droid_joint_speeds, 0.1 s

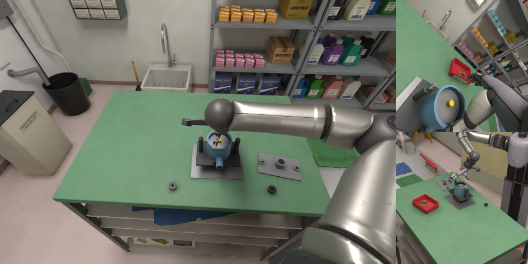R joints 116 66 62 122 -121 -85 98, 479 -251 151, 0 0 -100, 75 -66 0, 81, tips 13 -31 89, 18 110 90, 3 110 91, -11 111 87. Torso joints 828. Base. Head -22 48. Camera 124 -32 619, 62 -25 -74, -38 -93 0

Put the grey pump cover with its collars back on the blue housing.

[0.43, 0.78, 0.07, 0.16, 0.18, 0.14, -1.23, 0.00, 0.000, 0.000, 0.000, 0.000, 0.000, 0.000, 0.000, 0.000, 0.000, 0.000, 0.000, 0.000, 0.000, 0.000, 0.000, 0.00, 0.00, 0.00]
